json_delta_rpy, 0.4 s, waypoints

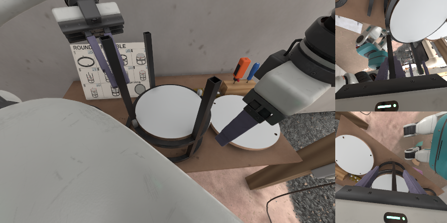R 347 27 920, 5 14 -99, -95 30 -1, 90. L 252 307 969, -22 -67 -71, 95 -30 0, 19. Base. Head 40 50. Camera 129 50 1160, 49 41 -77, 64 -77 0

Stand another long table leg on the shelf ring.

{"right": {"position": {"x": -0.1, "y": -0.1, "z": 0.1}}, "left": {"position": {"x": 0.2, "y": 1.0, "z": -21.9}, "grip": 0.00}}
